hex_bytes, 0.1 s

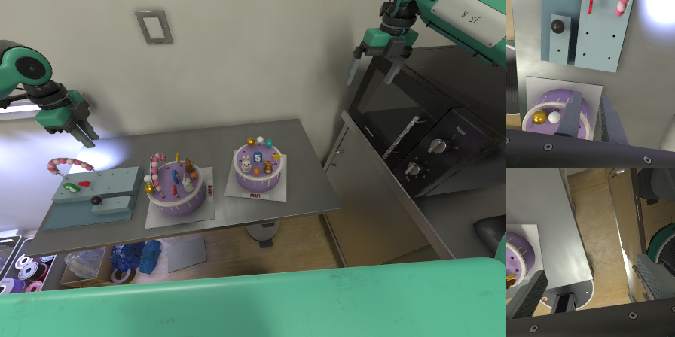R 337 284 547, -1 100 0, 100 1 7, 110. L -461 382 397, 0 100 0, -11 0 99, 22. Base. Camera 632, 0 79 61, 100 0 0

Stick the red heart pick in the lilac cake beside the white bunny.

8008008008008008000009307D48377FE7FB7E5CD9800800800
